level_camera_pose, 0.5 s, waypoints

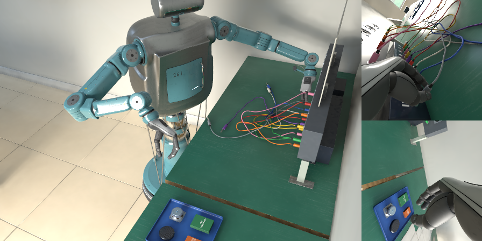R -97 888 925, -11 85 -52, 98 1 -20, 24, tips 15 27 124, 21 67 125, 4 66 125. L 617 1068 1481, 14 98 -12, 42 5 91, 8, tips 14 -33 125, 21 -56 125, 4 -56 125. Base. Camera 1114, -3 62 79, 100 4 0
R476722481489585448598501480024t500500500i500500500m500500500 L654767620514598488542505591008t500500500i500500500m500500500 B500500500

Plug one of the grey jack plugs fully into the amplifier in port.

L656767619524597509541481589000t504476491i499515493m501508496
